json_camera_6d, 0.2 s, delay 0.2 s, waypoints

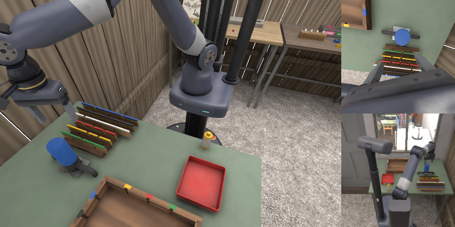R -340 14 492, 0 70 72, -100 5 -4, 84. Base. Camera 590, 0 -69 -72
{"arm": {"position": [-0.340, 0.014, 0.492], "rotation": [0.063, 0.717, -0.694, -0.998, 0.047, -0.042], "gripper": 0.084}, "base": [0.000, 0.000, 0.000]}

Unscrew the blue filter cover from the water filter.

{"arm": {"position": [-0.357, 0.064, 0.477], "rotation": [-0.578, 0.582, -0.571, -0.816, -0.414, 0.404], "gripper": 0.084}, "base": [0.000, 0.000, 0.000]}
